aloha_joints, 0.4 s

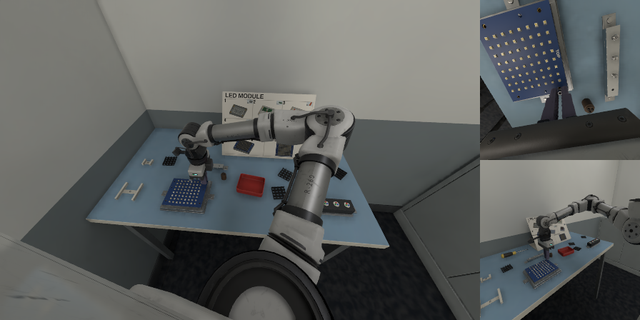R joints 18 107 -99 117 -79 75 -6, 576 276 54, 1 0 -100, 98 21 1, 8. Torso joints 587. Base. Camera 247 24 579, 66 20 -72, 29 -96 0
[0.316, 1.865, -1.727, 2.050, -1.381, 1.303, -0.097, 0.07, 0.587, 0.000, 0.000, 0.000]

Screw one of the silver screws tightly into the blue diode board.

[0.311, 1.854, -1.745, 2.051, -1.399, 1.292, -0.092, 0.05, 0.587, 0.000, 0.000, 0.000]
